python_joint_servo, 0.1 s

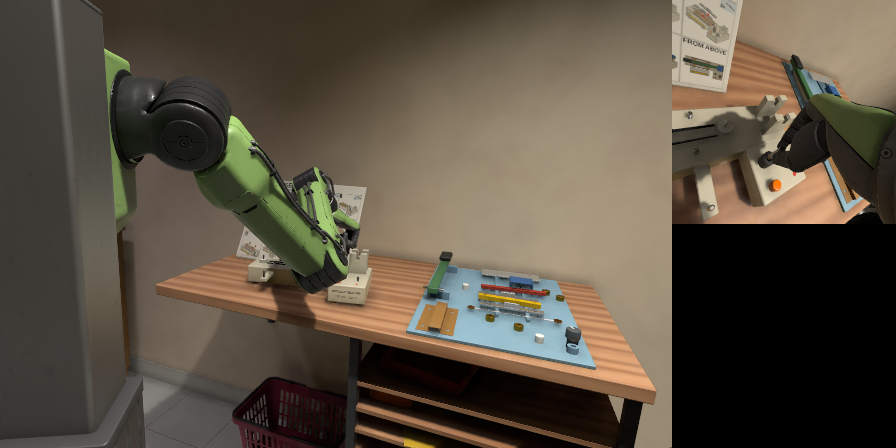R joints 25 35 95 -102 56, 531 -460 936, 0 -2 -100, 40 -92 2, 0, tips 16 37 125, 16 56 126, 7 45 63, -10 43 56. Torso joints 707. Base. Camera -517 -275 1235, 97 -16 -20, -15 -99 4
arm.servo_j([0.444, 0.607, 1.656, -1.779, 0.981])
arm.gripper.move(0.000)
arm.move_thumb(0.016, 0.037, 0.125)
arm.move_index(0.016, 0.056, 0.126)
arm.move_middle(0.007, 0.045, 0.063)
arm.move_ring(-0.010, 0.043, 0.056)
torso.move(0.707)
base.move(0.000, 0.000, 0.000)

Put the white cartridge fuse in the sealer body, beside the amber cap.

arm.servo_j([0.443, 0.607, 1.654, -1.776, 0.982])
arm.move_thumb(0.018, 0.048, 0.122)
arm.move_index(0.018, 0.046, 0.122)
arm.move_middle(0.006, 0.045, 0.063)
arm.move_ring(-0.010, 0.042, 0.056)
